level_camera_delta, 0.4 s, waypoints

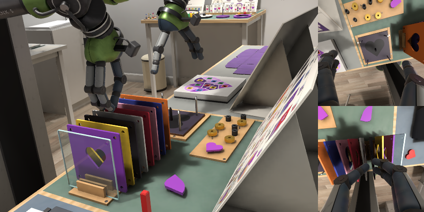R -123 247 684, -3 100 -6, -49 -7 -87, 6, tips 0 -12 145, 12 11 147, -12 11 147. L 30 237 932, 2 100 -1, -75 1 -67, 126, tips 0 82 142, 12 -81 143, -12 -81 143. Base. Camera 414, -3 36 93, 100 8 0

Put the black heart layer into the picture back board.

R492521495500500500501t500500500i500501500m500501500 L501501499500500500500t500500500i500500500m500500500 B500500500
